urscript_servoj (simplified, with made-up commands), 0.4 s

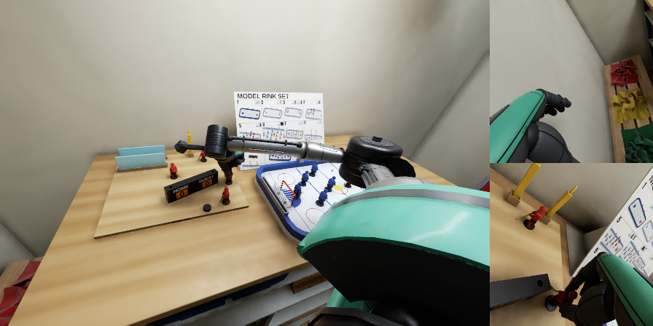R joints 73 74 -70 116 37 -98 86, 487 -412 55, -5 -21 -98, 62 -77 13, 4, tips 15 32 125, 16 59 126, 7 44 74, -10 40 66, -21 39 59. L joints -36 61 87 126 90 -97 7, 314 463 233, 0 0 -100, -100 0 0, 96, tips 15 12 123, 21 -106 124, 4 -106 125, -13 -107 122, -28 -104 102. Torso joints 229. Base. Head -46 29. Camera 127 -65 438, 54 -63 -56, -71 -70 10
right: servoj([1.2657, 1.2851, -1.2292, 2.0181, 0.6470, -1.7116, 1.5094])
right: rq_move(243)
right: set_thumb([0.015, 0.032, 0.125])
right: set_index([0.016, 0.059, 0.126])
right: set_middle([0.007, 0.044, 0.074])
right: set_ring([-0.010, 0.040, 0.066])
right: set_little([-0.021, 0.039, 0.059])
left: servoj([-0.6290, 1.0620, 1.5224, 2.2072, 1.5630, -1.6846, 0.1291])
left: rq_move(0)
left: set_thumb([0.015, 0.012, 0.123])
left: set_index([0.021, -0.106, 0.124])
left: set_middle([0.004, -0.106, 0.125])
left: set_ring([-0.013, -0.107, 0.122])
left: set_little([-0.028, -0.104, 0.102])
set_torso([0.229])
set_base([0.000, 0.000, 0.0000])
set_head([-0.7991, 0.5008])

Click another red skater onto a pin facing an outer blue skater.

right: servoj([1.2802, 1.2992, -1.2122, 2.0329, 0.6650, -1.7227, 1.4849])
right: rq_move(255)
right: set_thumb([0.016, 0.045, 0.120])
right: set_index([0.018, 0.045, 0.121])
right: set_middle([0.007, 0.044, 0.071])
right: set_ring([-0.010, 0.040, 0.063])
right: set_little([-0.020, 0.039, 0.056])
left: servoj([-0.6288, 1.0609, 1.5231, 2.2075, 1.5634, -1.6852, 0.1284])
set_base([0.000, 0.000, 0.0001])
set_head([-0.7961, 0.5000])
